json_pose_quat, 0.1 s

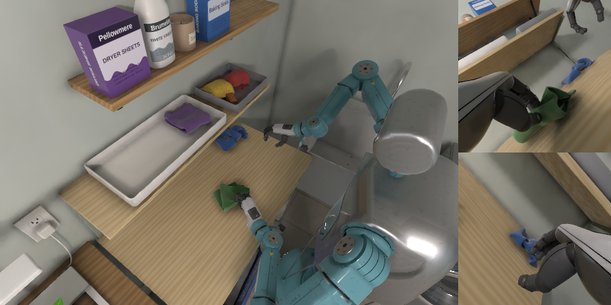R 494 -184 977, 31 0 -95, 94 14 31, 42, tips 15 18 124, 21 76 125, 4 76 125. L 463 121 898, 67 -31 -67, -61 29 -74, 6, tips 10 -40 122, 20 -60 125, 5 -63 127. Base. Camera 229 590 1787, 36 -56 -75, -82 -57 3
{"right": {"position": [0.494, -0.184, 0.977], "rotation": [0.118, 0.648, 0.745, 0.104], "gripper": 0.042, "thumb": [0.015, 0.018, 0.124], "index": [0.021, 0.076, 0.125], "middle": [0.004, 0.076, 0.125]}, "left": {"position": [0.463, 0.121, 0.898], "rotation": [0.219, -0.490, 0.771, -0.342], "gripper": 0.006, "thumb": [0.010, -0.040, 0.122], "index": [0.020, -0.060, 0.125], "middle": [0.005, -0.063, 0.127]}, "base": [0.000, 0.000, 0.000]}

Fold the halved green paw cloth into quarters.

{"right": {"gripper": 0.043, "index": [0.021, 0.075, 0.125]}, "left": {"position": [0.459, 0.124, 0.896], "rotation": [0.219, -0.490, 0.771, -0.343], "gripper": 0.000, "thumb": [0.018, -0.061, 0.114], "index": [0.020, -0.043, 0.118], "middle": [0.005, -0.052, 0.122]}}
